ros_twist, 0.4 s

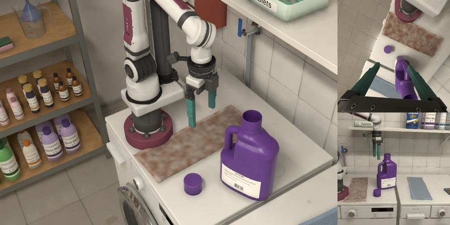R 283 41 285, 0 1 -100, -37 93 1, 80. Camera 979 -407 1025, -67 34 -66, 50 87 -6

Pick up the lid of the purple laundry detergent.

twist: {linear: {x: 0.009, y: -0.055, z: -0.214}, angular: {x: 0.01, y: 0.00, z: 0.55}}
gripper: {position: 0.080}
